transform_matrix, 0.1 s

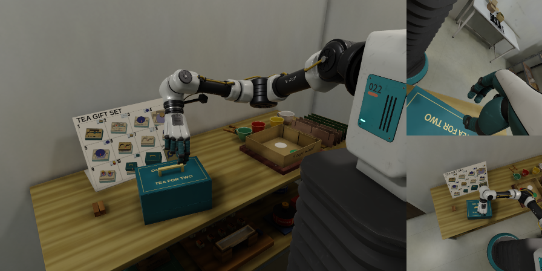R 394 -386 225, 13 2 -99, -2 100 2, 29, tips 15 25 124, 24 69 126, 6 69 125, -10 40 66, -21 39 59. Base. Camera 508 389 673, -22 -88 -43, -97 25 -3
matrix: -0.992 -0.023 0.127 0.394 -0.021 1.000 0.019 -0.386 -0.128 0.016 -0.992 0.225; gripper: 0.029; thumb: 0.015 0.025 0.124; index: 0.024 0.069 0.126; middle: 0.006 0.069 0.125; ring: -0.010 0.040 0.066; little: -0.021 0.039 0.059
base: 0.000 0.000 0.000

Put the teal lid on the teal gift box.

matrix: -0.992 -0.024 0.126 0.382 -0.020 0.999 0.026 -0.358 -0.127 0.023 -0.992 0.228; thumb: 0.015 0.025 0.125; little: -0.021 0.040 0.059
